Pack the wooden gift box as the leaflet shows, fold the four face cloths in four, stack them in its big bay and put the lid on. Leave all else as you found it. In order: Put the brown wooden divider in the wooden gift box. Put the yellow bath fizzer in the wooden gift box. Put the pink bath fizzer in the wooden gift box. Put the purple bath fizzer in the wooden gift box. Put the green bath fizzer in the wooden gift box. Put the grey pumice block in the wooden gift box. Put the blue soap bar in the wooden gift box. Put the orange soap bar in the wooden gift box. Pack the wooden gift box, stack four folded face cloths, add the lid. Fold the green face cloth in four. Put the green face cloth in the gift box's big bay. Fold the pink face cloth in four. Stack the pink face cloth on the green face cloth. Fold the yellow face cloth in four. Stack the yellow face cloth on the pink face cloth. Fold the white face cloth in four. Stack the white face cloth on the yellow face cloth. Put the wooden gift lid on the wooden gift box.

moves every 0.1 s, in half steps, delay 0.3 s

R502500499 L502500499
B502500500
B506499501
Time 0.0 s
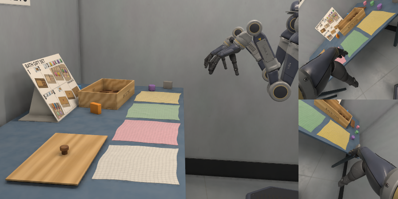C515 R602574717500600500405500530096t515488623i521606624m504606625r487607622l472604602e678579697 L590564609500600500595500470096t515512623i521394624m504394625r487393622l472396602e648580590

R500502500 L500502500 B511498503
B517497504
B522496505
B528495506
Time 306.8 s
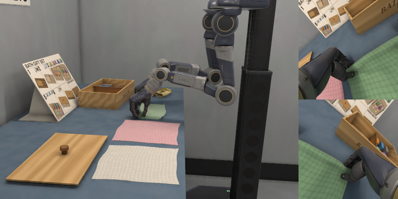C515 R492618665499600494400500508023t515510625i521547625m504549626r487549622l472550610e592583688 L489618612500600507600501492015t515482625i521454624m504452626r487451622l472450609e587583579

Rt503530488 Li498516491
Lt503468486m500508496
Rt503531487 Lm500508496
Rt504531487
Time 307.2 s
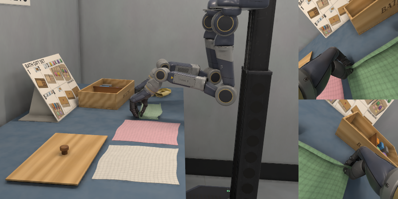C515 R492618664499600494400499508000t515530623i520544623m504544623r487547622l472549610e592583688 L489618612500600507600501492000t516468623i521455624m505455623r487453622l472451609e587583579

Lt503469486
Lt503468486
Rt503531487i498483491 Lm502507497
R500502500498500500500
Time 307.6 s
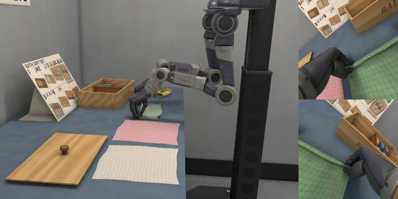C515 R492618665499600494400499508000t515531623i520545624m503544624r487547622l472549610e592583688 L489618612499600507600501492000t516467623i521454624m504456623r487453622l472451609e587583579

R500500498495500497500 L500500502503500497500
R499498498493500494500 L499498504508500494500
R497496495490500491500 L496496507511500490500
R496494491486500490500 L498494510511500488500
R497496489485502492500 L499494510511500490500
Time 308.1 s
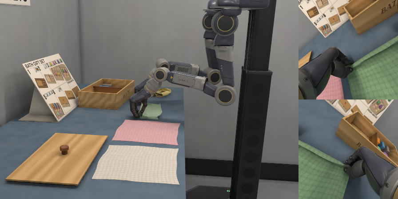C515 R492618664501600491400501508000t515533623i521546624m503544624r487547622l472549610e592583688 L489618613501600509600499492000t516466623i521454624m503457624r487453622l472451609e587583579

R499498487489502495500 L501498511510498492500
R500498485491500496500 L501500513510498492500
R500500485491500496500 L498498514510500494500
R499500487491502496500 L498500514508500494500
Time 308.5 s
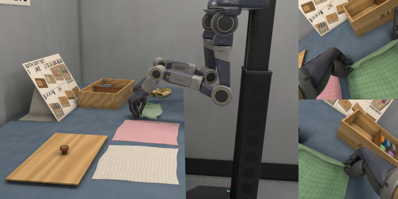C515 R491617662507598482401508509000t514534623i521546624m503544624r487547622l472549610e587583692 L489617615509598517599492492000t516466623i521453624m503457624r487453622l472451609e583583579

R499500489491502496500e488498514 L501502513508498494500
R501502490492500498500 L501500511507498496500
R501502494494500499500 L502500507
R501500496
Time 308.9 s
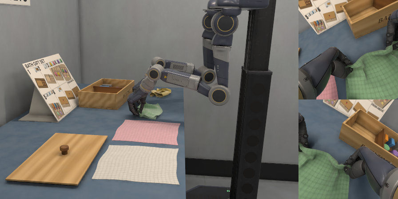C515 R491616659510596475401512509000t514534623i521546624m503544624r487547622l472549610e584582694 L489616618514596524599488492000t516466623i521453624m503457624r487453622l472451609e580583580

hold
hold
hold
hold
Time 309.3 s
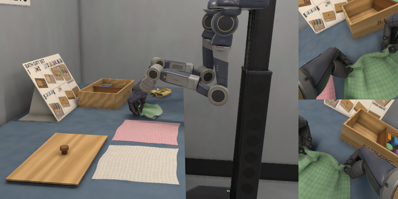C515 R490616657511595472401514508000t514534623i521546624m503544624r487547622l472549610e583582695 L489616620515595526599487492000t516466623i521453624m503457624r487453622l472451609e579583580

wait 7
R501502502502500499500 L499500496498500500500
R500502508507500498500 L498502491494502499500
R499502512511498497500 L497502487490502499500
R498502514513496497500 L498502485486502498500
R498502516514498495500 L496502484486502498500
R498502516514498495500 L496502484486502497500
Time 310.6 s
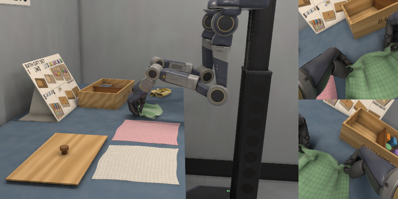C515 R490617659512596475401515509000t514534623i521546624m503544624r487547622l472549610e582582696 L488616618516596523599486492000t516466623i521453624m503457624r487453622l472451609e578583580

R498502516512498493500 L495502486487502495500
R497502514512498493500 L495502488487502495500
R495502511510498494500 L496502491488502497500
R498502508 L498502493492502498500
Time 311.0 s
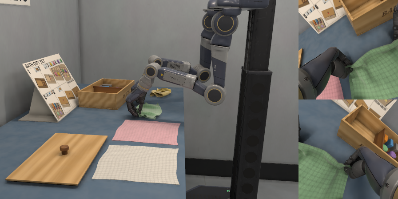C515 R490617662516598485402518508000t514534623i521546624m503544624r487547622l472549610e578581698 L487617614518598513598483492000t516466623i521453624m503457624r487453622l472451609e575583580

R501500504502500499500 L499502496
hold
hold
hold
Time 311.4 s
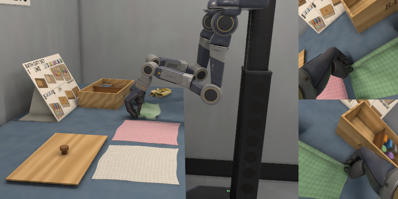C515 R489617665520598491403521508000t515534623i521546624m503544624r487547622l472549610e574580701 L486617612521598505598480492000t516466623i521453624m503457624r487453622l472451609e572583581

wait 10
Ri498484492m502494496l500501500 Li498518491m502505496
R500500500t503518493i499494496m501501498r500506501l500505500 L500500500t501480492i499507496m501498498r500493501l499494501
R500500500501500502500t501501499i500512501m500516501r500513501l499517501 L498498500t500498499i500487502m500485501r499484501l498485501
R498498501501500504500t501490502i500523501m499527503r499521500l499520500 L496498499500500502500t499510501i500479501m499481501r500483500l499480500
R498498501t500486503i500522501m501522501r501515500l501517500 L496498499t499514502i500481501m500477501r500482500l500486500
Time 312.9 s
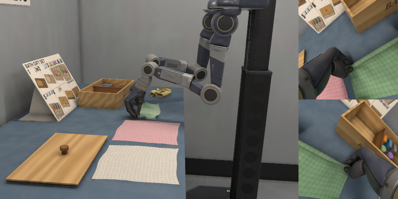C515 R489617665520598491403521508000t515534623i521546624m503545624r487547622l472549610e573580701 L486617612521598505598480492000t516465623i521453625m505455624r487453622l472451609e572583581

R498498500499500504500r501508499 L498498501501500502500i500486500m500485501r501489499l501493499
R498494500500500506500t500495501i500505500m501503499r501505499l501505499 L496494501501500504500m500493500l501495499
R500486500501498511500t500499500 L496488501500500506500t500501500i500498500l501496499
R500480498502498517500m500499500 L494480500501500511500
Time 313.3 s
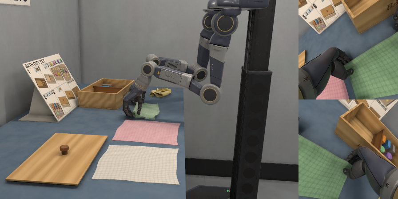C515 R488617665518598492402519509028t515525624i521568625m504570626r487567622l472570610e573580701 L485616612520598505598480492026t515474624i521433626m504433625r487432622l471431610e571583581

R502474499501500519500t500498500i500502500m500502500r500504500l500503500 L494474500501500513500t500502500i500498500m500498500r500498500l500497500
R504472501501496519500t500491500i500509500m500508500r500509500l500509500 L494474500501504513500t500511500i500490500m500489500r500489500l500490500
R505476503502488515500 L495476503501510513500t500515500i500486500m500486500r500486500l501488501
R511482505504478509500m500506500 L500482506501520511500
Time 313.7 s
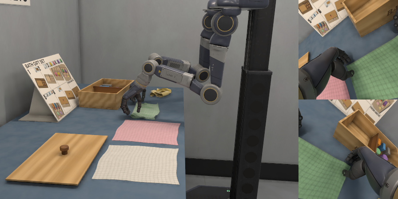C515 R487613665508599493401509508033t515523625i521571625m504571625r488571621l472573609e577581699 L483613612514599506599487492033t515477624i521429626m504429625r488429622l472427609e571583581

R516484508502470507500 L502486509500530506500
R518484511503466505500 L504486507499534504500m500498500r500498500l500497499
R518484511503466503500 L504486507499534504500
R518486509504466501500 L504488507501534504500
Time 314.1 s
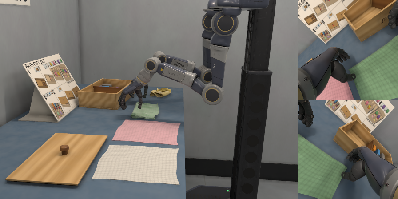C515 R488608666500600495400499496049t515515625i521579625m504579625r488579621l472582609e584582695 L482608613506600506598495481060t515491625i521416626m504416625r488415622l473415610e573583581

R520488509504466501500 L504488509501534504500
R518486511503466503500 L506488510499534504500
R518486511501466502500 L506490510499534504500
R518490509501466502500 L505492512501534504500
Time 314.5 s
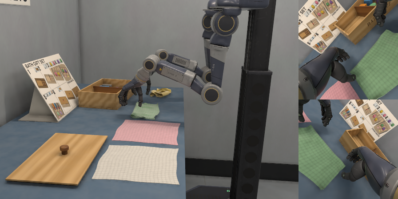C515 R492604669498600497405498470050t515514625i521580625m504579625r488579621l472582609e587583693 L483605615504600504590498456062t515492624i521415626m504415625r488414622l473412609e572583581

R519494505501466502500e499498510 L506496516501534502500
R522496504501466504500e501498511 L505500520500534500500
R522500504501466504500e500500508 L507502522500536500500
R520500501500466502500e496500509 L507502522500536500500
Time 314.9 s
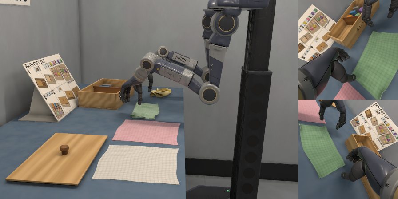C515 R496601671497600498416496446050t515514625i521580625m504579625r488579621l472582609e588583693 L483603618502600503575500434062t515492624i521415626m504415625r488414622l473412609e569582580

R520500501500466502500e493498511 L507502522500534498500
R520500501501466504500e495498513 L507504522500534498500
R520500501501466504500e494498515 L509504523502534500500
R522500502500466502500 L509504523502534500500
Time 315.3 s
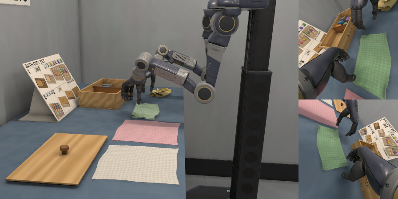C515 R500601671494600497433494426050t515514625i521580625m504579625r488579621l472582609e588583695 L484603623503600502554500416062t515492624i521415626m504415625r488414622l473412609e564582580

R522500502500466502500 L507504522500534498500
R520500503499466504500 L507502522500534498500
R520500503499466504500 L507502522500534500500
R520500501501466502500 L508502525500534500500
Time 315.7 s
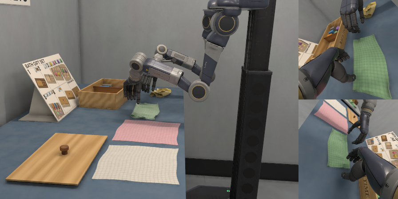C515 R504601671493600495455493411050t515514625i521580625m504579625r488579621l472582609e587582698 L486604628504600502530501405062t515492624i521415626m504415625r488414622l473412609e558580581

R520498501501466502500 L509502523500534500500
R516500500500472502500 L506504518500528500500
R512500501500482502500 L503502511502518500500
R508500500500490502500 L503500505502510500500
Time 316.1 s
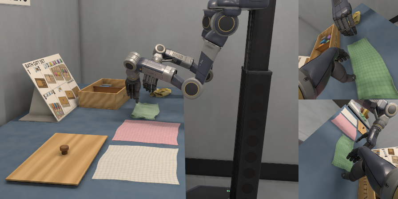C515 R508600672491599494480492402050t515514625i521580625m504579625r488579621l472582609e585581702 L487604633505600500504500400062t515492624i521415626m504415625r488414622l473412609e551577581

hold
L502502500
hold
hold
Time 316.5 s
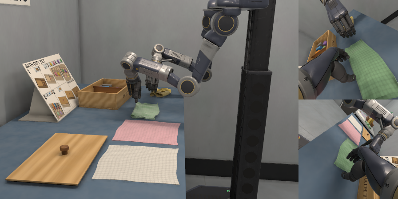C515 R510600672490599492492491401050t515514625i521580625m504579625r488579621l472582609e583580704 L487604635505600501491501400062t515492624i521415626m504415625r488414622l473412609e547576582

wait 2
L502500499
hold
L504500499
hold
L502500500
hold
L502504500
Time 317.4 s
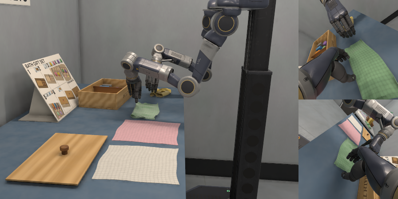C515 R510600672490599492492491401050t515514625i521580625m504579625r488579621l472582609e583580704 L488604635505600501492501400062t515492624i521415626m504415625r488414622l473412609e547576582

L501516504
L499532510
L498544514
L499548512
L500538506
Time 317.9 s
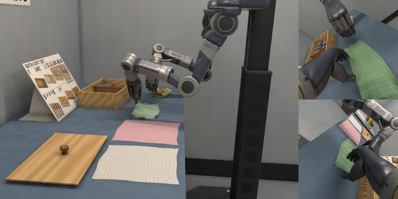C515 R510600672490599492492491401050t515514625i521580625m504579625r488579621l472582609e583580704 L487608636505600501492501400062t515492624i521415626m504415625r488414622l473412609e547576582

L501526502
L502518500500500500500
L500514500
L500508500
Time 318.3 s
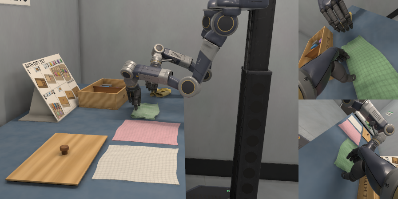C515 R510600672490599492492491401050t515514625i521580625m504579625r488579621l472582609e583580704 L487615638505600500492501400062t515492624i521415626m504415625r488414622l473412609e548576583

L502506500
hold
L502502499
hold
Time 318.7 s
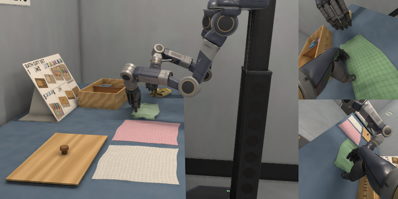C515 R510600672490599492492491401050t515514625i521580625m504579625r488579621l472582609e583580704 L487618638505600500492501400062t515492624i521415626m504415625r488414622l473412609e548576583

hold
Lt499499500
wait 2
Lt500495500i500503500m500505500r500505500l500506500
hold
Li500504500m500505500r500505500l499505500
Lt500496500i500504500m500505500r500505500l499505500
Lt500496500i500504500m500505500r500505500l500506500
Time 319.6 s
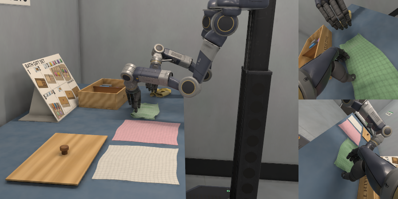C515 R510600672490599492492491401050t515514625i521580625m504579625r488579621l472582609e583580704 L487618638505600500492501400058t515490625i521417626m504416625r488417622l473416609e548576583

Lt500496500i500505500m500505500r500505500l500506500
Lt500496500i500506500m500505500r500505500l500506500
Lt500496500i500506500m500505500r500505500l500506500
Lt500496500i500507500m500505500r500505500l500505500
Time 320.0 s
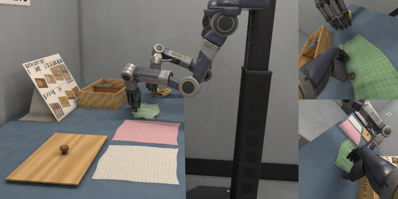C515 R510600672490599492492491401050t515514625i521580625m504579625r488579621l472582609e583580704 L487618638505600500492501400049t515485625i521421626m504421625r488423622l473423609e548576583

Lt500495500i500507500m500505500r500505500l500505500
Lt500495500i500507500m500505500r500505500l500505500
Lt500495500i500508499m500505500r500505500l500505500
Lt500494500i500508499m500505500r500505500l500505500
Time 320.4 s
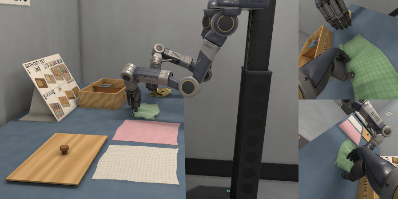C515 R510600672490599492492491401050t515514625i521580625m504579625r488579621l472582609e583580704 L487618638505600500492501400038t515481625i521430626m504428625r488430622l473430609e548576583

Lt500494500i500507500m500505500r500505500l500505500
Lt500493500i500505500m500505500r500505500l500505500
Lt500493500i500505500m500505500r500505500l500505500
Lt500493500i500506500m500506500r500505500l500505500
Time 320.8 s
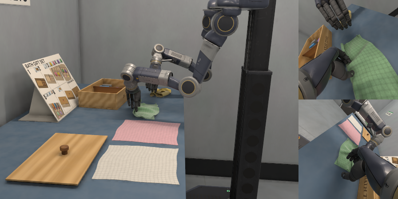C515 R510600672490599492492491401050t515514625i521580625m504579625r488579621l472582609e583580704 L487618638505600500492501400027t515477625i521438625m504433625r488435622l473436609e548576583

Lt500492500i500506500m500506500r500505500l500505500
Lt500492499i500506499m500506499r500505500l500505500
Lt500491499i500507499m500506499r500505500l500505500
Lt500491499i500506499m500506500r500505500l500505500
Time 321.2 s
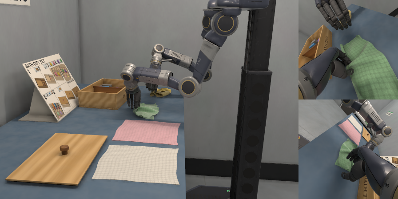C515 R510600672490599492492491401050t515514625i521580625m504579625r488579621l472582609e583580704 L487618638505600500492501400015t515471625i521444626m504438626r488441622l472442609e548576583

Lt500492499i500505499m500505500r500505500l500505500
Lt500496499m500506500r500506500
Lt500497499m500507499
Lm500505499
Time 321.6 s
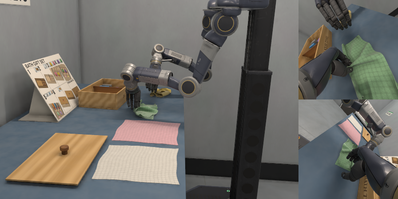C515 R510600672490599492492491401050t515514625i521580625m504579625r488579621l472582609e583580704 L487618638505600500492501400004t515465625i521449626m504444626r488448622l472448609e548576583

Lt501482495i499508497m501504497
Lt503469488i498514494m501507496
Lt505460480i497520490m501510494
hold
hold
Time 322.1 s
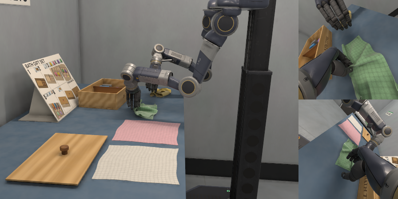C515 R510600672490599492492491401050t515514625i521580625m504579625r488579621l472582609e583580704 L487618639505600501492501400001t515465625i521451625m504447626r488453622l472451609e548576583

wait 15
L502502500
hold
hold
L502502499
hold
hold
hold
hold
hold
hold
hold
hold
hold
L500498500
L500492500
L500486500
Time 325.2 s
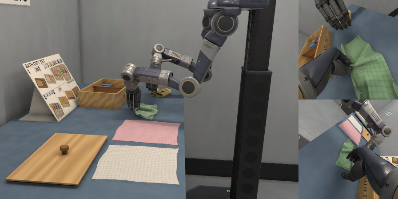C515 R510600672490599492492491401050t515514625i521580625m504579625r488579621l472582609e583580704 L487618638505600500492501400000t515462625i522450626m504448625r488453622l472451609e548576583

L502482500
L500482500
L500482500t505464481
L502478500
